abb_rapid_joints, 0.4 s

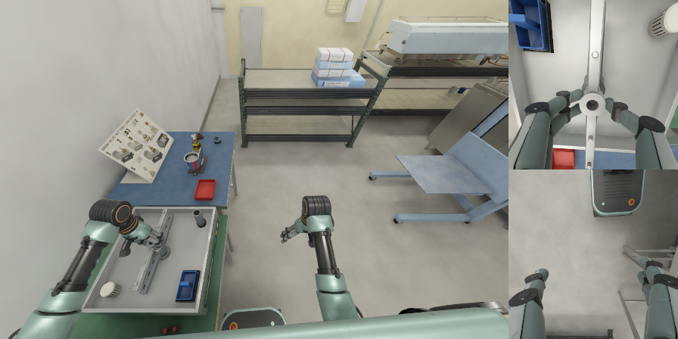R joints -3 -5 109 -6 -106 -92, 396 -214 954, 0 0 -100, 0 100 0, 126, tips 0 -75 146, 12 74 147, -12 74 147. L joints -4 34 110 36 -102 -82, 396 366 993, 0 -3 -100, 7 100 -3, 28, tips 0 23 145, 12 -22 146, -12 -21 146. Torso joints 900. Base. Camera 132 -4 1661, 67 -5 -74, -7 -100 0
T_ROB_R: MoveAbsJ [-3.1,-5.5,109.4,-5.7,-106.2,-91.9], vmax, fine, tool0;
T_ROB_R: g_MoveTo 126.1;
T_ROB_R: Set_thumb [0.0,-74.9,145.6];
T_ROB_R: Set_index [11.5,73.6,146.7];
T_ROB_R: Set_middle [-11.5,73.6,146.7];
T_ROB_L: MoveAbsJ [-3.6,33.8,109.8,36.3,-102.4,-82.3], vmax, fine, tool0;
T_ROB_L: g_MoveTo 27.6;
T_ROB_L: Set_thumb [0.0,23.1,144.8];
T_ROB_L: Set_index [11.5,-21.6,146.3];
T_ROB_L: Set_middle [-11.5,-21.4,146.4];
Set_torso [900.1];
Set_base [0.0,0.0,0.0];

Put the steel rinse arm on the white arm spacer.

T_ROB_L: MoveAbsJ [-4.3,31.3,106.8,33.3,-99.6,-84.8], vmax, fine, tool0;
T_ROB_L: g_MoveTo 12.9;
T_ROB_L: Set_thumb [0.0,7.6,139.1];
T_ROB_L: Set_index [11.5,-8.8,142.5];
T_ROB_L: Set_middle [-11.5,-9.4,142.4];
Set_base [0.0,0.2,0.0];
